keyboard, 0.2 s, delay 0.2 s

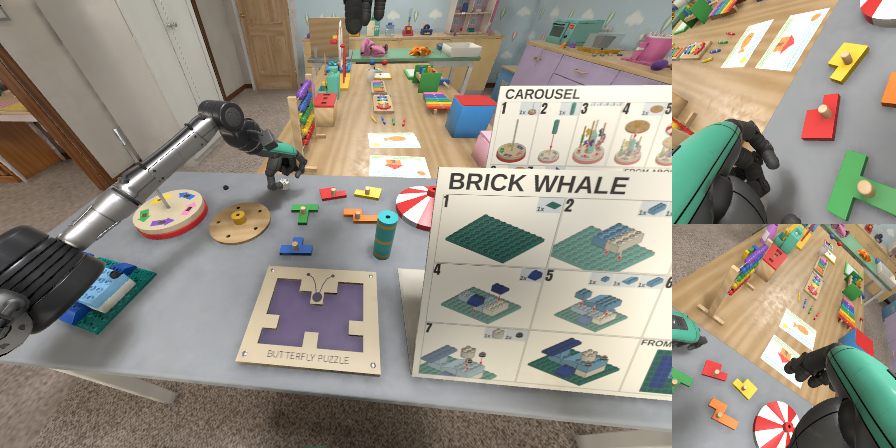R 21 11 330, 0 100 0, 8 0 100, 96, tips 15 -12 123, 21 106 124, 4 106 125, -13 107 122, -28 104 102. L -129 339 498, 1 100 -1, -64 0 -77, 27, tips 16 -17 106, 16 -76 107, 6 -43 74, -10 -40 66, -21 -39 59. Base. Head 5 28. Camera 406, -2 70 71, 100 2 0

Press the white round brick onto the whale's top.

L> a12 f9 w25 q6
